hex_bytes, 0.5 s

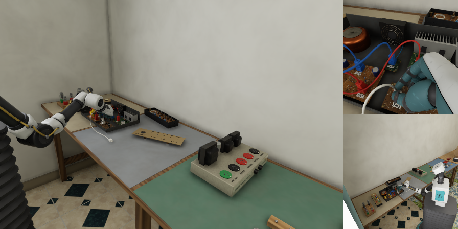R -412 455 1114, -45 80 40, 69 3 72, 0, tips 15 39 125, 16 58 125, 6 44 74, -10 40 66, -22 39 60. Base. Camera 522, 2 35 94, 100 -5 0

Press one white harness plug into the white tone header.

8048277FF7B58157C6FFF8018107FA8067EE7FA8018027D18017FF7CC8008057D9800800800
